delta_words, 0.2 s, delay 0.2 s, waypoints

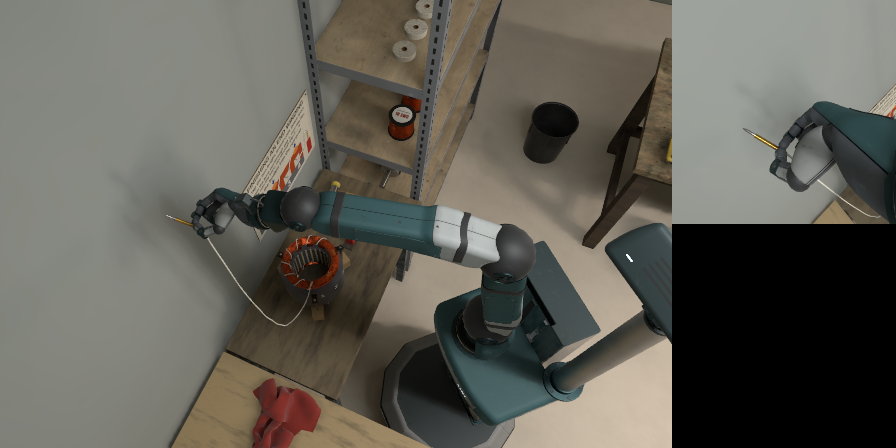R -328 870 462, -84 32 -43, -36 27 90, 0, tips 18 35 106, 19 50 108, 7 45 63. Base. Camera 2517, -5 88 47, 100 6 0

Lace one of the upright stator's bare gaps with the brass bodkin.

R right 3 up 94 away 33 tipaway 3 cw 3 tipleft 8t501505498i501495497m500500500 B500500500
